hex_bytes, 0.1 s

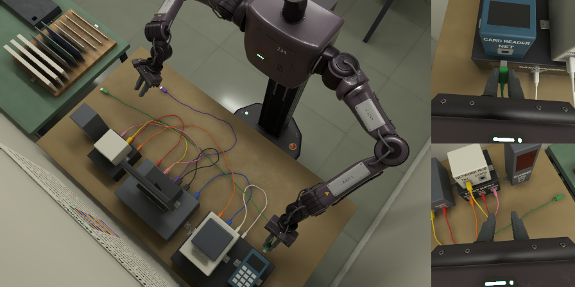R -334 1253 716, -54 76 -37, -57 0 83, 27. L 181 1356 103, -41 77 -49, -77 0 64, 15. Base. Camera 1475, -1 93 36, 100 1 0

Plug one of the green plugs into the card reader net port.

800800800800800800C14814800807800800800FFF800800800
